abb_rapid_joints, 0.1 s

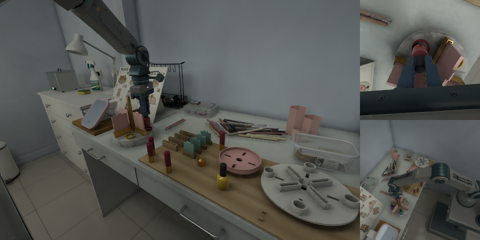R joints -29 50 -17 83 17 49 -105, 629 186 111, 1 0 -100, -93 -36 0, 15. Torso joints 512. Base. Camera 177 -368 349, 72 59 -37, 61 -79 -7
MoveAbsJ [-28.7,50.4,-16.6,82.9,16.9,48.9,-104.6], vmax, fine, tool0;
g_MoveTo 15.4;
Set_torso [511.6];
Set_base [0.0,0.0,0.0];

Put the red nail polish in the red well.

MoveAbsJ [-28.6,50.7,-16.5,83.2,16.9,48.3,-104.5], vmax, fine, tool0;
g_MoveTo 0.3;
Set_base [-0.1,0.0,0.0];
